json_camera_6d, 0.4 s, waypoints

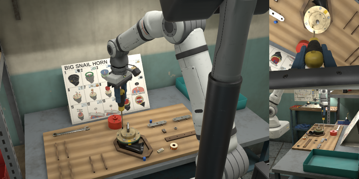R -57 35 1170, 2 87 49, -55 42 -72, 31. Base. Camera 1704, -1 -87 -50
{"arm": {"position": [-0.057, 0.035, 1.170], "rotation": [0.836, 0.250, -0.488, -0.548, 0.421, -0.723], "gripper": 0.031}, "base": [0.000, 0.000, 0.000]}

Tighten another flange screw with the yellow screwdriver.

{"arm": {"position": [-0.057, 0.035, 1.173], "rotation": [0.487, 0.406, -0.773, -0.873, 0.251, -0.419], "gripper": 0.022}, "base": [0.000, 0.000, 0.000]}
